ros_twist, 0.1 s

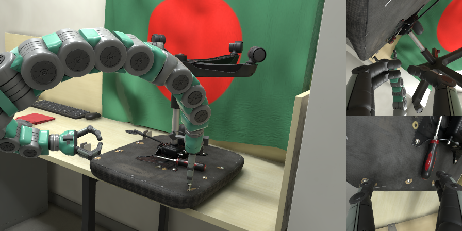R 729 -569 121, 40 7 -92, 90 16 40, 126, tips 0 -71 147, 12 74 147, -12 74 147. L 681 -235 152, 58 -82 1, 58 42 70, 11, tips 0 15 130, 12 -13 131, -12 -14 131. Camera -406 -931 591, 90 36 -25, 39 -92 7

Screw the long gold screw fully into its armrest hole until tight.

right_twist: {linear: {x: 0.003, y: -0.003, z: -0.005}, angular: {x: 0.00, y: 0.00, z: 0.00}}
right_gripper: {position: 0.126}
right_thumb: {thumb_x: 0.000, thumb_y: -0.021, thumb_z: -0.006}
right_index: {index_x: 0.000, index_y: 0.000, index_z: 0.000}
right_middle: {middle_x: 0.000, middle_y: 0.000, middle_z: 0.000}
left_twist: {linear: {x: 0.000, y: 0.001, z: 0.000}, angular: {x: 0.00, y: 0.00, z: 0.00}}
left_gripper: {position: 0.011}
left_thumb: {thumb_x: 0.000, thumb_y: 0.000, thumb_z: 0.000}
left_index: {index_x: 0.000, index_y: 0.000, index_z: 0.000}
left_middle: {middle_x: 0.000, middle_y: 0.000, middle_z: 0.000}
